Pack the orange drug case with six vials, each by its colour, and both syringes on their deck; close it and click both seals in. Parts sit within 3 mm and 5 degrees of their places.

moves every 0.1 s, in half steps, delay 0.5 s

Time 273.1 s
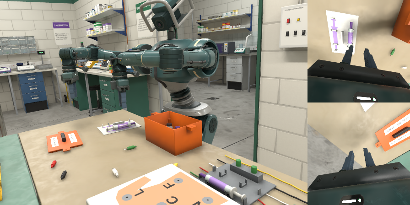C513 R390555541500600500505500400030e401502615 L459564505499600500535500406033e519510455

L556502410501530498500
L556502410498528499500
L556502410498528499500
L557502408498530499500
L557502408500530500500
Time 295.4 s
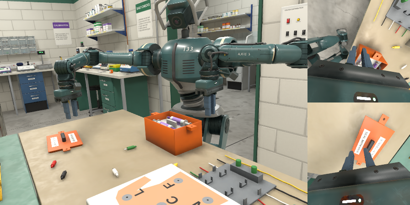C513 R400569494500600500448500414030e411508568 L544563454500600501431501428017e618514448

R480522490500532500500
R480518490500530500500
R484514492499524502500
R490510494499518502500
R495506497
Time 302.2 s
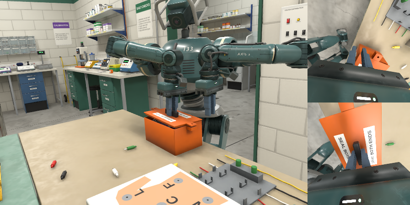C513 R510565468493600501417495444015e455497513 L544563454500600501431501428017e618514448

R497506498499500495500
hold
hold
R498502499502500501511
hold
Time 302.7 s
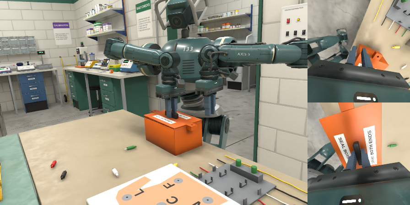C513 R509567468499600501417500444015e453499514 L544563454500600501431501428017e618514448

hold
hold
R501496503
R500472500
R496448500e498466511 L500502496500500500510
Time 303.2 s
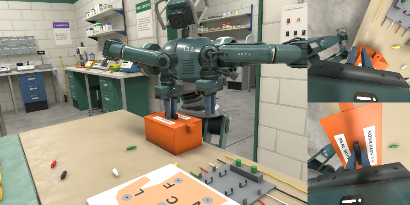C513 R509567468501600500417501444016e451500515 L544563454500600501431501428017e618514448

R475436503 L507506476500494500500
R450438510 L514512453500488500500
R427460513 L519518430500482500500
R412486515 L523522414500480500500
R404502517 L526522410500480500500
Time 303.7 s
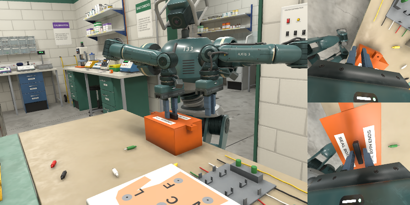C513 R509565468501600501417501444026e451499515 L544563454500600501431501428017e618514448

R404504517 L526522410497478501500
R405504515499500502500 L524524412497478501500
R404504517 L526524410497478501500
R404504517 L526522410500478500500
R406502516 L523522411500480500500
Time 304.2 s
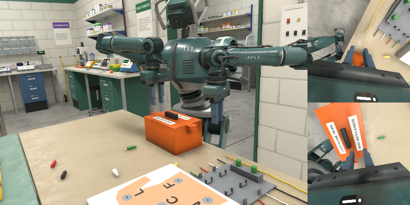C513 R491553471501600501417501444026e437493526 L550568437500600502441501419027e623516450

R412502515 L522520416498480499500
R422502514 L521518426498482499500e479500488
R437502511 L516514442497486501500e483496490
R456502507 L510510460497492501500
R477500503 L506506478
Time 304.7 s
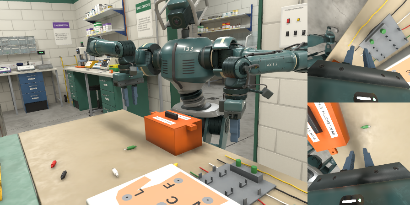C513 R467554475500600500417500444026e426495538 L557574415500600501458501409027e622518450

L500502493500498500500
hold
hold
hold
L498516496
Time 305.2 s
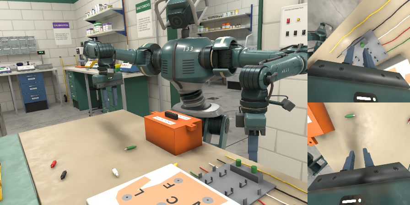C513 R448554479500600500417500444026e419497548 L562578397500600500471500404027e617518447

L495532492
L494536494
L497528498
L500516500
hold
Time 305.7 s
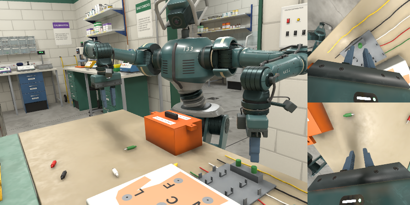C513 R447554479500600500417500444026e419497548 L562579396500600500472500404027e616518447

hold
L500500500500500500473
hold
hold
hold
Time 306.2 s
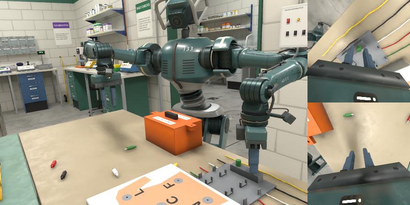C513 R447554479500600500417500444026e419497548 L561586395500600500472500404027e614521446

hold
hold
hold
hold
L499470502
L497438505500498500500
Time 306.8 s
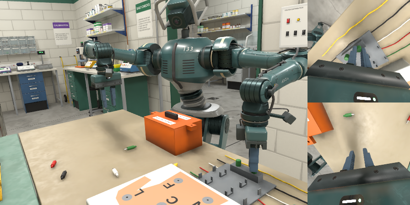C513 R447554479500600500417500444026e419497548 L561586395500600500472500404013e614521446

L486422520500492500500
L474424540500486500500
L459438561500480500500
L448458576500474500500e494484499
L443470580500472500500e487482495
Re502494501 L442472582500470500500
L442472582502470501500
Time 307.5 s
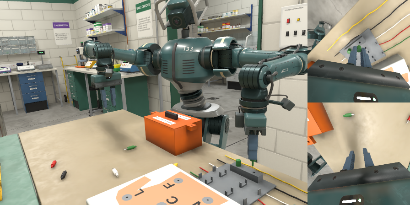C513 R447554479500600500417500444026e419497548 L560575397500600500475500403013e615518446

L441472583502470501500
L442472582500470500500
L443474580500470500500
L447480578502472501500
L452490569502476501500
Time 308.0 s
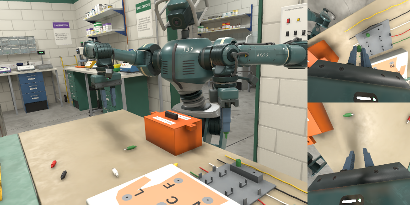C513 R447554479500600500417500444026e420497548 L544562418500600499501499400013e612513445

L471512541500484500500
L489528514
L499524502
R500500500
hold
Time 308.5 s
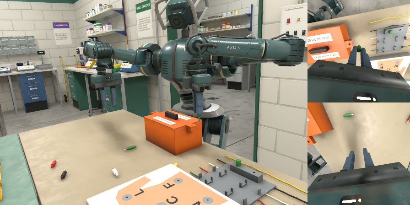C513 R447554479500600500417500444026e420497548 L529556438500600499525499403013e603510441

hold
L500502500
L498506499
L498510499
L498510499
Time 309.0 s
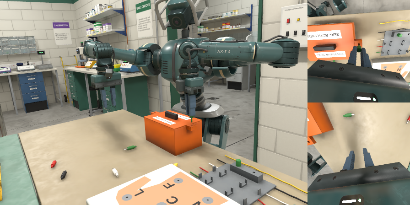C513 R447554479500600500417500444026e420497548 L525559444500600499532499405013e599511440

L500510500
L500510500
L500510500
L500512500
L500512500
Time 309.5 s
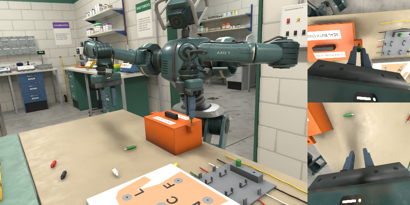C513 R447554479500600500417500444026e420497548 L525561444500600500532500405013e599512440

L500512500
L500510500
L500510500
L500510500
L498510499502500501500
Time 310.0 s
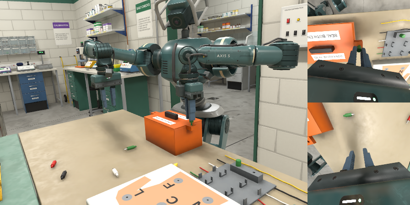C513 R447554479500600500417500444026e420497548 L525564444500600499532499405013e599513440

L498512499
L500514500
L500518500
L498520499
L498522499
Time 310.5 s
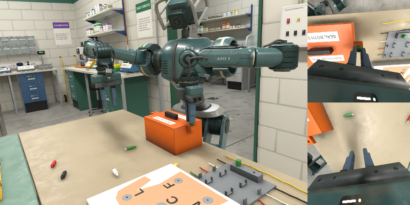C513 R447554479500600500417500444026e420497548 L525566444500600499532499405013e599514440

L499502497
L498502499
hold
hold
hold
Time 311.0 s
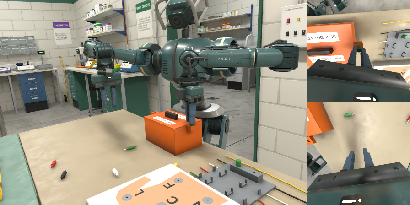C513 R447554479500600500417500444026e420497548 L525566444500600500532500405013e600515440

hold
L498498499
L498496499
hold
hold
hold
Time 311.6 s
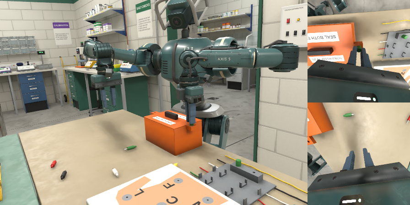C513 R447554479500600500417500444026e420497548 L525566444500600500532500405013e600515440

hold
L499498502500500500511
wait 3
L501496498500500500503
L503474495
L510454487
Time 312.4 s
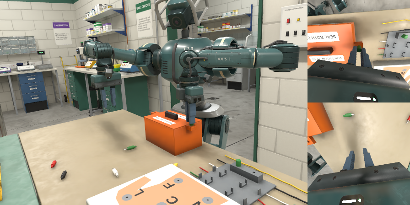C513 R447554479500600500417500444026e420497548 L525566444500600500532500405017e600515440

L530472462500502500500
L550506436500504500500
L558528423500506500500
L559534421500506500500
L558534423500506500500
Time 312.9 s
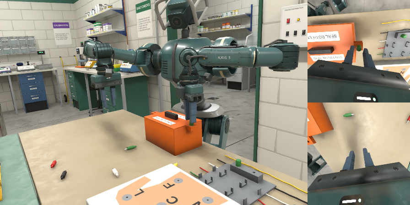C513 R447554479500600500417500444026e420497548 L525562443500600500532500405027e600513440

L559534421e532506512
L556532426498504499500e524504510
L552530433498506499500e518504509
L538522448
L527514463
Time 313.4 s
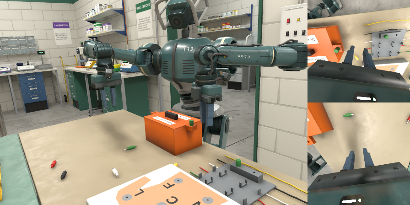C513 R447554479500600500417500444026e420497548 L538564427499600500528500404027e610515444

L514508480
hold
hold
hold
L498516496
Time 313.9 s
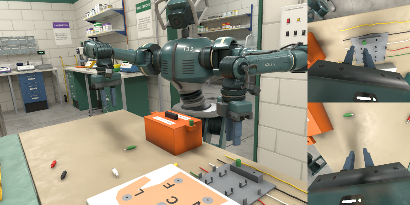C513 R447554479500600500417500444026e420497548 L553573409500600500524500403027e617517447

L495532492
L496540495
L497540498
L498536499500502500500
L500530500
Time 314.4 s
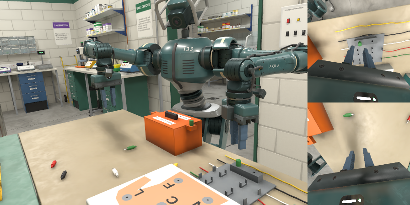C513 R447554479500600500417500444026e420497548 L554574406500600500524500403027e617517447

L500516500
hold
L500500500
L500500500500500500473
hold
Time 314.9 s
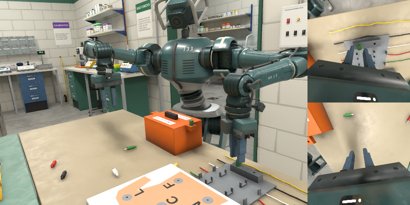C513 R447554479500600500417500444026e420497548 L554584405500600500523500403027e615520446

hold
hold
hold
hold
hold
hold
